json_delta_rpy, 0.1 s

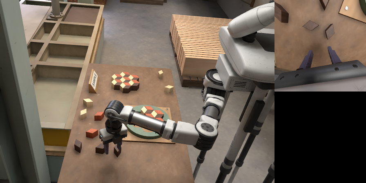R 719 267 97, -1 1 -100, -86 -51 0, 50. Base. Camera 683 1073 1020, -4 -80 -59, -100 -1 9

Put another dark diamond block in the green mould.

{"arm": {"position": {"x": 5.8, "y": -23.4, "z": 0.0}, "rotation": {"roll": -0.2, "pitch": 0.4, "yaw": 3.7}}}
